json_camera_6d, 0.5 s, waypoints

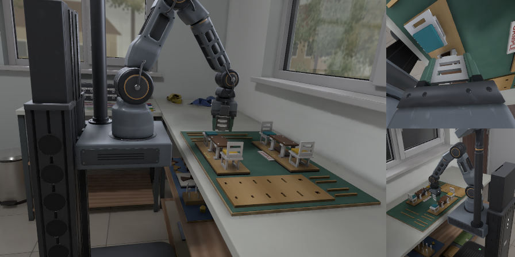R 113 -5 1053, -7 96 26, 100 7 -1, 51. Base. Camera 372, 6 -96 -26
{"arm": {"position": [0.113, -0.005, 1.053], "rotation": [0.031, -0.262, 0.965, 0.997, 0.072, -0.012], "gripper": 0.051}, "base": [0.000, 0.000, 0.000]}

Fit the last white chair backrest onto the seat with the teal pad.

{"arm": {"position": [0.073, -0.016, 1.113], "rotation": [-0.213, -0.277, 0.937, 0.975, 0.000, 0.222], "gripper": 0.042}, "base": [0.000, 0.000, 0.000]}
